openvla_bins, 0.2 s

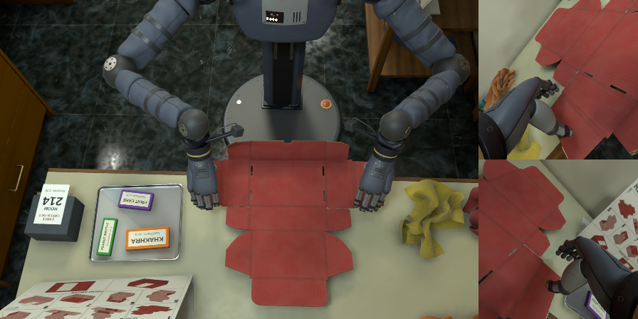R -70 81 1228, 6 36 93, 10 93 -36, 60, tips 15 10 124, 21 84 125, 4 84 125, -12 85 122, -27 87 109. L 340 79 1245, 9 38 92, 36 -88 32, 85, tips 15 3 124, 21 -97 126, 4 -97 125, -12 -97 122, -28 -96 106. Base. Camera 1218, -7 -42 -90

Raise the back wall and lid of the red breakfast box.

132 137 101 130 129 131 158 128 128 128 128 128 128 128 128 128 128 128 128 128 128 128 133 126 130 127 141 163 225 128 128 128 128 128 128 128 128 128 128 128 128 128 128 128 128 128 128
